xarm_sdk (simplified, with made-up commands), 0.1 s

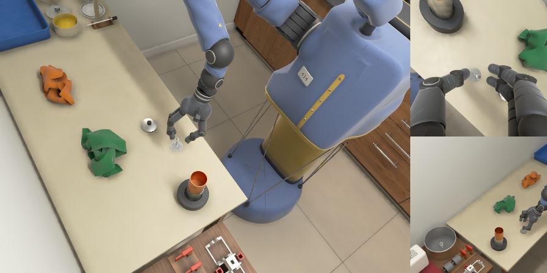R 613 -152 102, 41 11 -90, 67 -70 22, 37, tips 0 -30 176, 15 29 178, -15 29 178. Base. Camera 1045 311 1113, -42 -34 -84, -81 57 17
arm.set_servo_cartesian([613.5, -152.2, 101.9, 166.2, -21.4, 48.9])
arm.set_gripper_position(205)
arm.move_thumb(0.0, -30.1, 176.4)
arm.move_index(15.2, 29.4, 178.0)
arm.move_middle(-15.2, 28.7, 177.8)
base.move(0.0, 0.0, 0.0)

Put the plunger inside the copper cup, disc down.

arm.set_servo_cartesian([614.0, -157.5, 82.3, 166.3, -21.4, 48.8])
arm.set_gripper_position(157)
arm.move_thumb(0.0, -25.8, 176.4)
arm.move_index(15.2, 25.0, 178.0)
arm.move_middle(-15.2, 25.4, 177.8)
base.move(-0.2, 0.0, 0.0)
